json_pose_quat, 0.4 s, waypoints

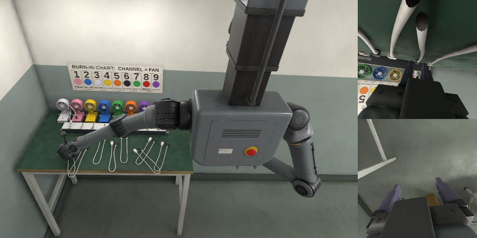R 219 -235 26, 0 0 -100, 0 -100 0, 94. L 398 791 24, 83 16 -54, -19 98 0, 24. Base. Camera -706 292 1133, 77 -9 -63, -6 -100 7
{"right": {"position": [0.219, -0.235, 0.026], "rotation": [0.000, -1.000, 0.000, -0.001], "gripper": 0.094}, "left": {"position": [0.398, 0.791, 0.024], "rotation": [0.477, -0.084, 0.874, 0.045], "gripper": 0.024}, "base": [0.000, 0.000, 0.000]}

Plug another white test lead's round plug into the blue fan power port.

{"left": {"position": [0.398, 0.791, 0.019], "rotation": [0.477, -0.081, 0.874, 0.044]}}
